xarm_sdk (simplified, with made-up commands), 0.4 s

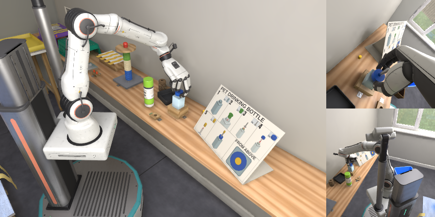R 533 244 152, 1 1 -100, 73 -68 0, 38, tips 21 36 176, 33 96 177, 9 95 177, -14 60 80, -31 59 72. Base. Camera 467 -821 838, -2 80 -60, 100 2 0
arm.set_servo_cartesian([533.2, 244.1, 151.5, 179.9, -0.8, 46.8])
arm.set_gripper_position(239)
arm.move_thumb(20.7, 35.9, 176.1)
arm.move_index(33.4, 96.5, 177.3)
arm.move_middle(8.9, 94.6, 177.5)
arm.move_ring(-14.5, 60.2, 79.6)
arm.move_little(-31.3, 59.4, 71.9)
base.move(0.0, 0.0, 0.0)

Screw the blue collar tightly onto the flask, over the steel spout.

arm.set_servo_cartesian([533.7, 244.7, 151.6, 179.9, 0.0, 39.3])
arm.set_gripper_position(277)
arm.move_thumb(21.2, 32.5, 176.2)
arm.move_index(33.6, 100.5, 177.3)
arm.move_middle(8.9, 98.0, 177.6)
arm.move_ring(-14.8, 60.6, 79.4)
arm.move_little(-30.6, 59.4, 71.7)
base.move(0.1, -0.1, 0.0)
